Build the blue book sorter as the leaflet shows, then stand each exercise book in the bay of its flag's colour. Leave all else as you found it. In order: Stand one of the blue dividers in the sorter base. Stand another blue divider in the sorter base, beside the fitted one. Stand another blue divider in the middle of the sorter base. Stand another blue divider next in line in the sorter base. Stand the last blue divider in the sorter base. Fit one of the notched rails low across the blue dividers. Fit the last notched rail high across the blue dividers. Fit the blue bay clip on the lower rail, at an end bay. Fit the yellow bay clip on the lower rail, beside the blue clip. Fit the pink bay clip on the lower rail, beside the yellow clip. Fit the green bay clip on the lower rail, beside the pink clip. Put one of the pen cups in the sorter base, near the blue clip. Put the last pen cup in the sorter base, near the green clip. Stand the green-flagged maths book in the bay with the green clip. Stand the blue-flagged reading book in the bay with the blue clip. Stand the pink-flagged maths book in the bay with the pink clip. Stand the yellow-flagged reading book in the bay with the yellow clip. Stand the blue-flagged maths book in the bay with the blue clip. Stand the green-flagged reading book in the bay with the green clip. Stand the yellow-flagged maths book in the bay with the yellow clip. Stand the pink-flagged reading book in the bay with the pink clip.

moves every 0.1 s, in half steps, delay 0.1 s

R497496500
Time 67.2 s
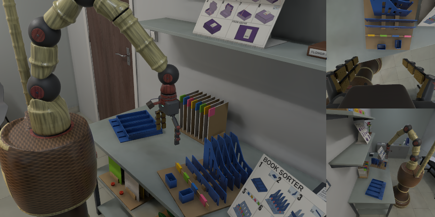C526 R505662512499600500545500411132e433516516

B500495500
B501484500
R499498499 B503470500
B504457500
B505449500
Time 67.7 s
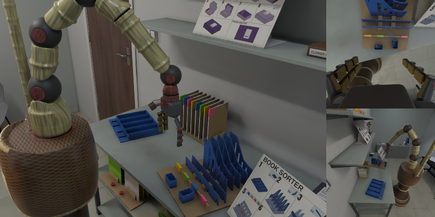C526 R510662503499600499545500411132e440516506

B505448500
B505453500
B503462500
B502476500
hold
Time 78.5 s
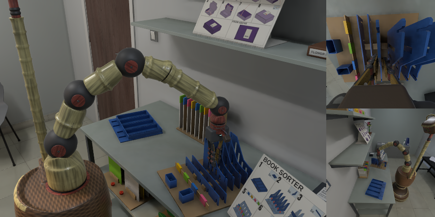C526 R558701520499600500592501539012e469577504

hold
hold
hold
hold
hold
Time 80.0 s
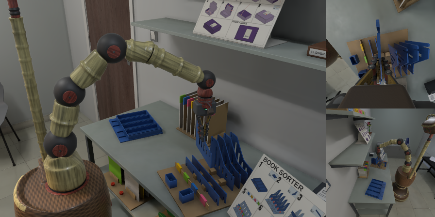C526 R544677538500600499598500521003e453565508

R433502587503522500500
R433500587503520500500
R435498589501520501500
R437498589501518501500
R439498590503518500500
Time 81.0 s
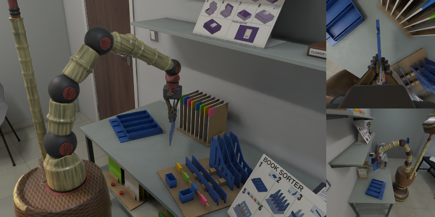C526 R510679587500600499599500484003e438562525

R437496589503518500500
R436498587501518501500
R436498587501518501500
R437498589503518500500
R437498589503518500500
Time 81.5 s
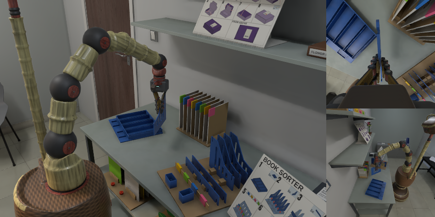C526 R493679611500600499595499467003e433564536

R439498587501520501500
R439500587503520503500
R439502587504522502500
R439502587503524500500
R437504589501526501500
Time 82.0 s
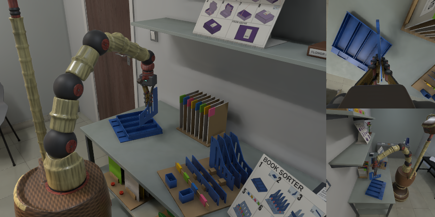C526 R476680636500600500586500450003e429570548

R437506589501528501500
R440510589503530500500
R442510588503532500500
R442510588503534500500
R442512588501534501500
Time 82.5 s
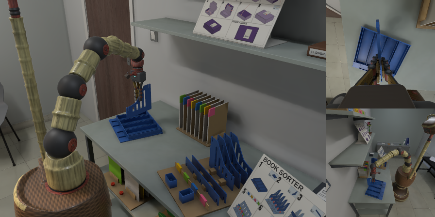C526 R460683660500600500569500428003e425579564

R442514588501534501500
R445514585503534500500
R448514579503532500500
R460516557503524500500
R474520534503514500500
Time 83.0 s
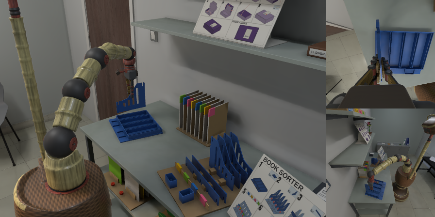C526 R446688684500600499544499410003e420596582

R489516512503508500500
R496510501
R500502497
R500498497
hold
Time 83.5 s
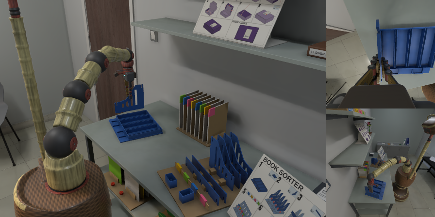C526 R444692687500600500539500408003e419601585

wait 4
R499494493
R500494492
R500494494
hold
hold
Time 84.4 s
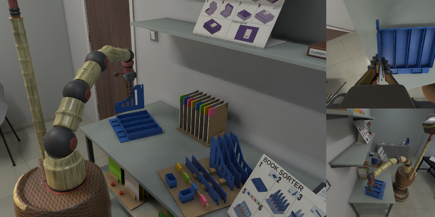C526 R444692687500600500539500408003e419601585

hold
hold
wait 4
R506500495
R510504493
R510508491499500501500
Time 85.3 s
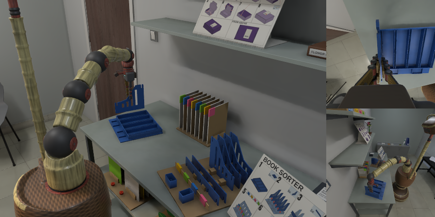C526 R445693686500600500539500408003e420601585

R507510493
R504512496
R500514497
R497518497
R496522496
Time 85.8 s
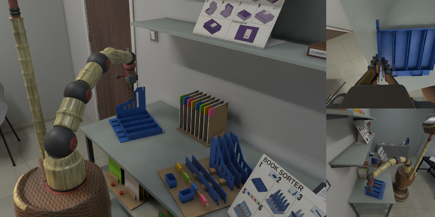C526 R446697686499600499539500408003e421603586

R497528494
R497536494
R497532494
hold
hold
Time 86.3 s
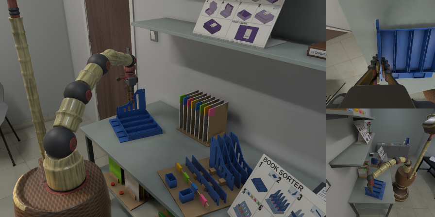C526 R446700686499600500539500408003e421605587

hold
R497522494
R497530494
R497528494
hold
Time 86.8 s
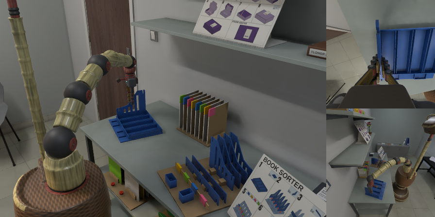C526 R446702686500600500539500408003e421606587

hold
R497510494
R497500494500500500510
R497498494500500500509
hold
hold
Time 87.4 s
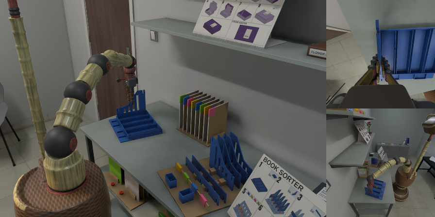C526 R446702686500600500539500408003e421605587

hold
hold
hold
hold
R499496496
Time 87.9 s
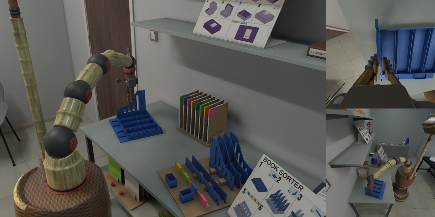C526 R446702686500600500539500408015e421605586

hold
R499496496
R496494496
R481482488
R463468480
R449448465500496500500
R452440449500492500500
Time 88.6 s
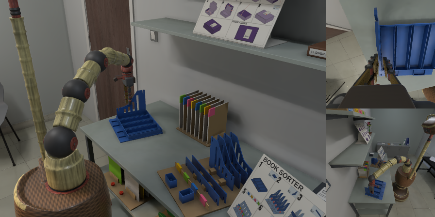C526 R441698683500600500540500408015e418600584

R492450432500484500500
R541464420500476500500
R569476416499472501500
R574476417497470500500
R569478416499470499500
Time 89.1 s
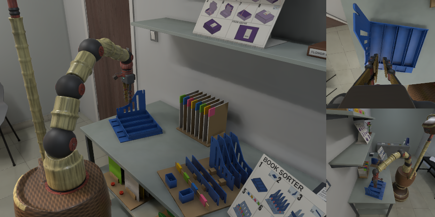C526 R448688662500600500559500419015e419581567

R569474416499470499500
R570476413499472499500
R572476416499472499500
R571480414499474499500
R569480416499474499500
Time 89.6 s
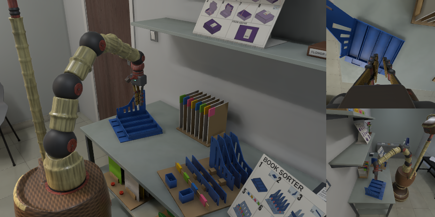C526 R465683642500600500577500436015e424572555

R569480416499476499500
R571480414499478499500
R571482414497478500500
R570484413497478500500
R568486414499480499500
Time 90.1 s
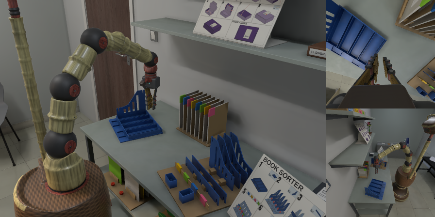C526 R484679620499600500589501454015e429566541

R568486414499482499500
R570486413499484499500
R570486413499484499500
R570488413499484499500
R570488413499484499500
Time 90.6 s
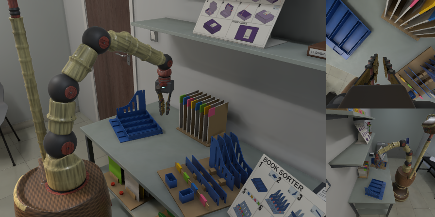C526 R503676597499600500595501469015e434563530

R570488413499482499500
R568488414499482499500
R568490414499482499500
R570490413497482497500
R570492413497480497500
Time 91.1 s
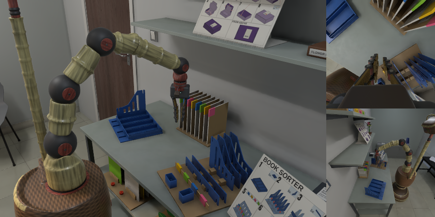C526 R524674572500600500599500487015e442562520

R571494414499478499500
R571496414499478499500
R572496416499476499500
R571498417499474499500
R572498416499474499500
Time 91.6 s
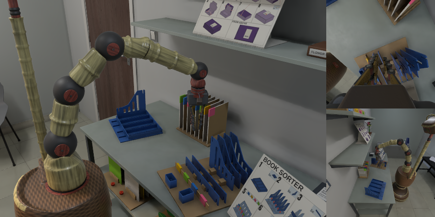C526 R541673552500600500600500507015e449565515

R572498416500474497500
R572498416500474497500
R568500420499474499500
R563500427499476499500
R550504444499480499500
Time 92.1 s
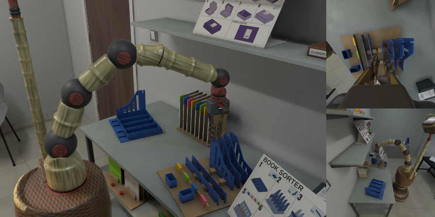C526 R561674530500600500595500531015e462570507

R532508461499486499500
R515510481
R503506494
hold
R497498503
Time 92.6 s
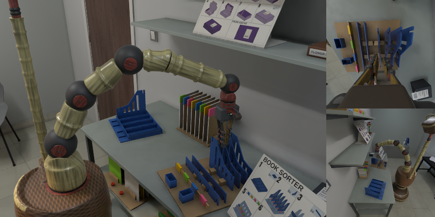C526 R567677523500600500592500539015e468575504

R499498501
hold
hold
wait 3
R496496501
R496496504
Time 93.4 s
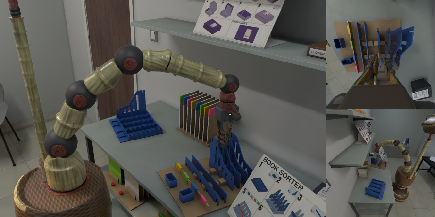C526 R568677523500600500592500539015e468575504

R496498504
hold
R497496500
hold
hold
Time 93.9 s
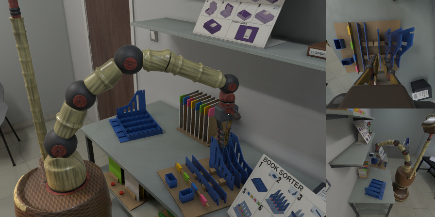C526 R567677523500600500592500539015e468575505

hold
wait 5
R494516500
R492536500
R492556500499498501500
R496566501
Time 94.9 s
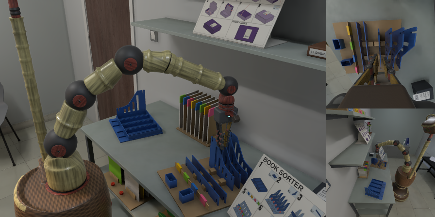C526 R566682523500600500592500539015e469576505

R497570500500500500500
R499564499
R499548499
R497532500501500499485
R497514500
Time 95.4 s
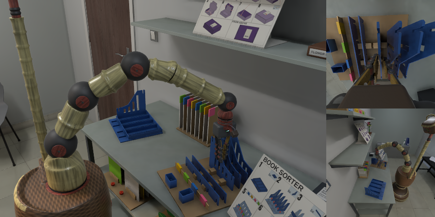C526 R566698523499600500592501539015e473582506

R497504500500500500500
hold
hold
hold
hold
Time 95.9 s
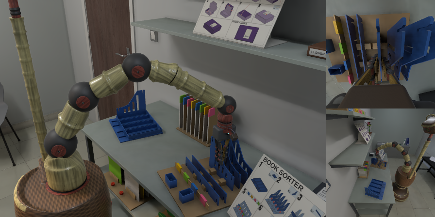C526 R566701523500600500592500539004e474583506

hold
hold
R497472500
R497446500
R496416501
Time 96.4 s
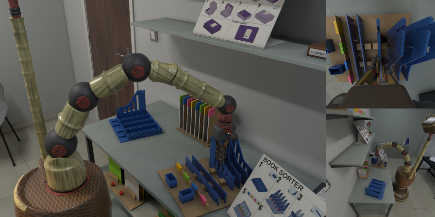C526 R566700523499600500592501539003e474582506

R490404507500502500500
R476404527500510500500
R457422547500518500500
R441454566500524500500
R431482579501528501500
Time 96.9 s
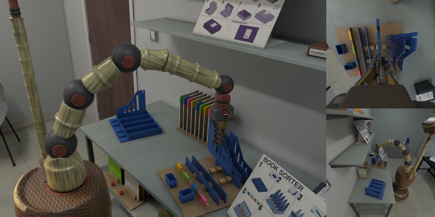C526 R562678528500600500595500533003e464572507

R429500583500528503500
R429502583501528501500
R429502583501526501500
R431500584501526501500
R432500586501524501500
